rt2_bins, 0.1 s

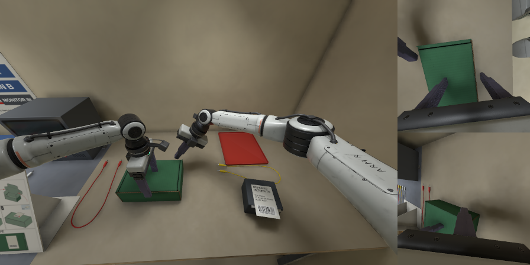R 599 7 85, 8 54 -84, -13 -83 -55, 0. L 475 115 96, -4 0 -100, -99 14 4, 100. Base. Camera 155 -16 573, 77 -14 -62, -18 -98 0

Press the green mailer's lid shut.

0 125 116 140 119 128 133 255 128 128 128 128 128 128 50 128 128 128
